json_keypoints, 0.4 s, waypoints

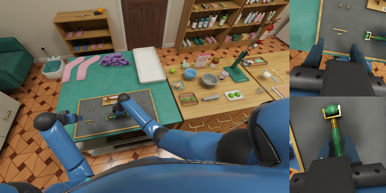R 500 112 31, 1 37 -93, 100 -2 0, 31. L 450 328 194, 43 -1 -90, -1 -100 1, 60. Base. Camera 99 -15 839, 54 -12 -83, -21 -98 0
{"right": {"points": [498.8, 67.3, 141.9, 474.4, 112.8, 30.6, 525.8, 111.8, 30.8]}, "left": {"points": [398.4, 329.4, 302.1, 449.0, 288.0, 193.8, 450.1, 368.2, 193.3]}, "base": [0.0, 0.0, 0.000]}

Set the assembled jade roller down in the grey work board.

{"right": {"points": [498.7, 62.4, 152.0, 471.8, 107.7, 40.5, 528.3, 106.6, 40.7]}, "left": {"points": [398.3, 329.4, 302.1, 448.9, 288.0, 193.8, 450.0, 368.2, 193.3]}, "base": [0.1, -0.1, 0.000]}
